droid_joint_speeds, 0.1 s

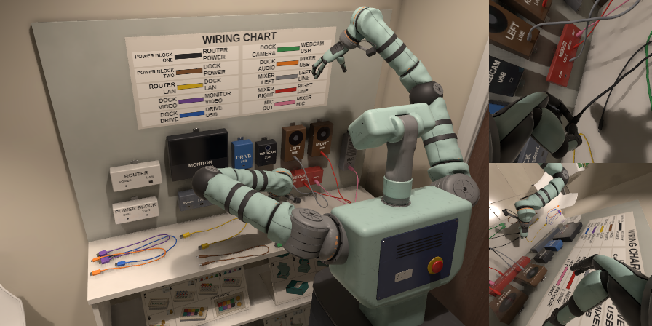R joints 141 44 -69 50 144 -116 -1, 534 -82 606, 44 -29 -85, 27 94 -19, 81, tips 13 -10 103, 18 89 104, 3 90 105. L joints 96 62 -91 123 68 -78 87, 505 134 123, 12 24 -96, -89 45 0, 0, tips 14 -30 90, 16 -46 91, 5 -37 53. Torso joints 205. Base. Camera -504 613 921, 82 -31 -48, -35 -94 1

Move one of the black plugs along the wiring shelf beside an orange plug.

[0.00, 0.01, 0.00, 0.02, 0.00, 0.00, 0.01, 0.00, 0.000, 0.000, 0.000, 0.000, 0.000, 0.000, 0.000, 0.000, 0.000, 0.00, 0.00, 0.00, 0.01, 0.00, -0.01, 0.01, 1.00, -0.003, 0.039, 0.029, -0.006, -0.030, 0.030, 0.000, 0.000, 0.000, 0.000, 0.000, 0.000, 0.00]
